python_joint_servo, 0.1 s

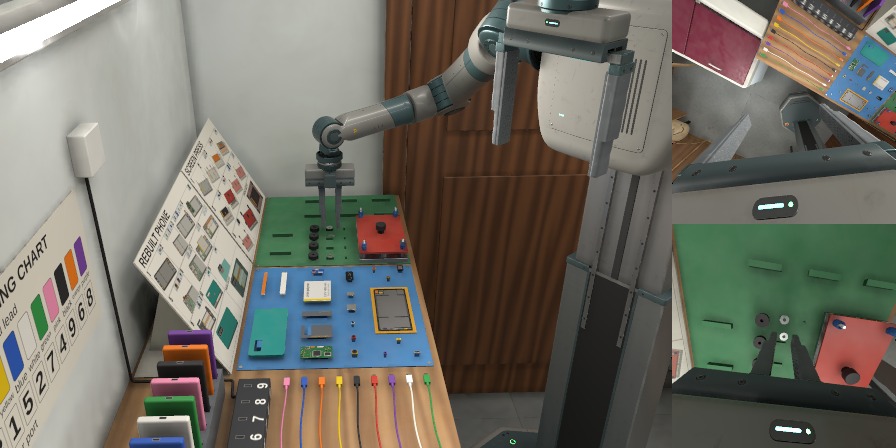R joints -42 45 35 101 -125 82 -68, 211 -671 41, 0 0 -100, -80 60 0, 27. L joints 116 37 -88 112 -64 98 -103, 500 152 562, 0 0 -100, 0 -100 0, 128. Torso joints 938. Base. Camera 1152 577 843, -54 -70 -46, -79 62 -2
right.servo_j([-0.729, 0.787, 0.610, 1.759, -2.174, 1.426, -1.192])
right.gripper.move(0.027)
left.servo_j([2.021, 0.644, -1.532, 1.954, -1.118, 1.715, -1.790])
left.gripper.move(0.128)
torso.move(0.938)
base.move(0.000, 0.000, 0.000)

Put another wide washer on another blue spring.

right.servo_j([-0.714, 0.779, 0.581, 1.734, -2.189, 1.401, -1.201])
